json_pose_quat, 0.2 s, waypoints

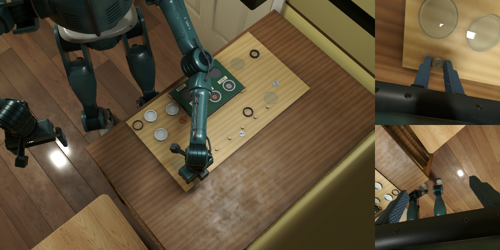R 509 -219 1095, 0 0 -100, 0 -100 0, 110. L 625 196 821, 0 0 -100, -43 90 0, 24. Base. Camera 981 52 2141, -38 12 -92, 27 96 1
{"right": {"position": [0.509, -0.219, 1.095], "rotation": [0.000, -1.000, 0.000, 0.000], "gripper": 0.110}, "left": {"position": [0.625, 0.196, 0.821], "rotation": [0.001, -0.218, 0.976, 0.001], "gripper": 0.024}, "base": [0.000, 0.000, 0.000]}

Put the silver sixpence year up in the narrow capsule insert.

{"right": {"position": [0.510, -0.219, 1.095]}, "left": {"position": [0.624, 0.197, 0.820], "rotation": [0.001, -0.219, 0.976, 0.003], "gripper": 0.017}}
